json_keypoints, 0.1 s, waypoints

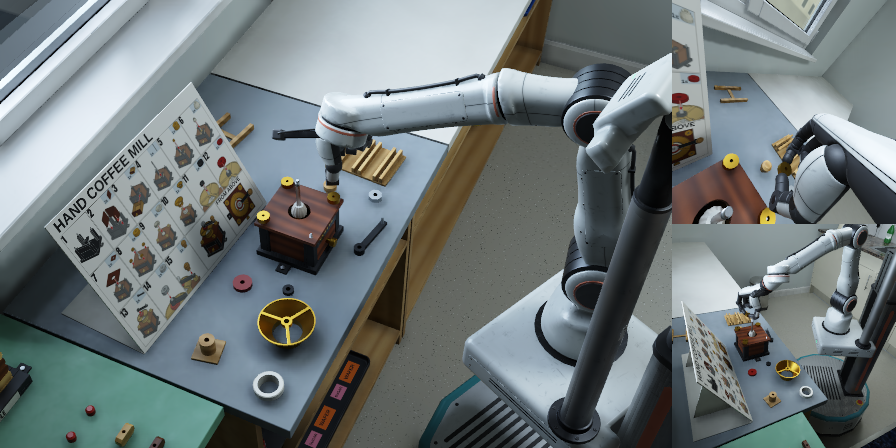R 572 181 118, 4 0 -100, 76 -65 3, 7, tips 25 46 154, 25 86 156, 9 63 90, -15 60 80, -31 59 72. Base. Camera -442 979 1389, 52 -42 -74, -63 -78 -1
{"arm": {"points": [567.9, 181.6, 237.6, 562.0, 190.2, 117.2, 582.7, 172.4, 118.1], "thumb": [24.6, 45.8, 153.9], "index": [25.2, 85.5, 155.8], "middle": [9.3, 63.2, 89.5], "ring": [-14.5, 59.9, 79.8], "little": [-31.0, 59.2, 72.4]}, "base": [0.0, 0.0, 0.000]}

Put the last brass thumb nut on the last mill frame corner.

{"arm": {"points": [508.5, 257.7, 239.2, 504.8, 265.6, 119.1, 515.9, 249.0, 119.3], "thumb": [25.4, 51.1, 152.1], "index": [26.3, 81.2, 154.0], "middle": [9.4, 63.2, 89.4], "ring": [-14.8, 60.3, 79.4], "little": [-30.2, 58.9, 72.9]}, "base": [0.0, 0.2, 0.000]}
